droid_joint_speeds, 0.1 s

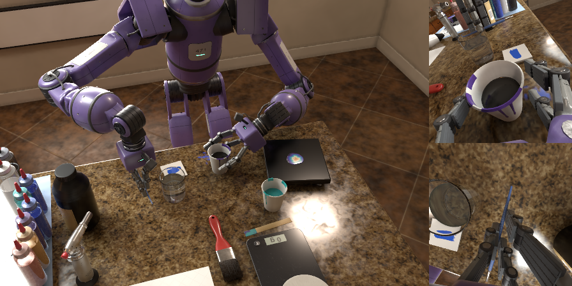R joints 65 73 -37 104 -99 96 28, 550 -290 81, 1 1 -100, 24 -97 -1, 6. L joints 33 34 -17 118 -104 63 -46, 475 -37 49, 16 -87 -47, -99 -13 -11, 92. Torso joints 481. Camera 1457 -260 1042, -72 16 -67, 24 97 -3

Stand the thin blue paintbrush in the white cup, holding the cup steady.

[0.07, 0.18, 0.31, 0.25, 0.32, -0.06, 0.03, 1.00, 0.01, 0.01, 0.01, 0.00, 0.01, 0.01, 0.01, 0.26, 0.000]
